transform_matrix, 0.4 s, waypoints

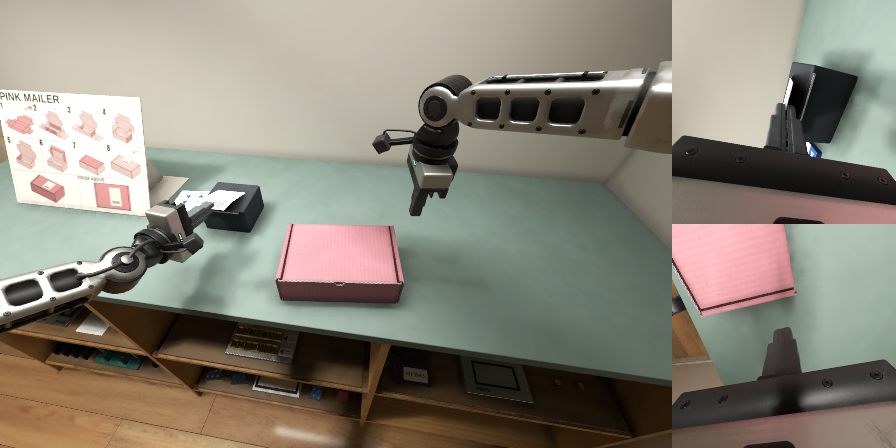R 535 -155 948, 3 0 -100, 100 -1 3, 0. L 579 291 908, 95 -28 -17, -17 2 -98, 0. Base. Head 0 44. Camera 122 1 1297, 72 1 -69, 1 -100 0
right matrix: 0.012 0.999 0.032 0.535 1.000 -0.012 0.001 -0.155 0.002 0.032 -0.999 0.948; gripper: 0.000
left matrix: -0.277 -0.172 0.945 0.579 -0.960 0.024 -0.277 0.291 0.025 -0.985 -0.172 0.908; gripper: 0.000
base: 0.000 0.000 0.000
head: 0.009 0.760

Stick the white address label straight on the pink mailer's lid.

right matrix: 0.012 0.999 0.032 0.535 1.000 -0.012 0.002 -0.155 0.002 0.032 -0.999 0.948
left matrix: -0.270 -0.172 0.947 0.561 -0.963 0.023 -0.270 0.256 0.024 -0.985 -0.172 0.947
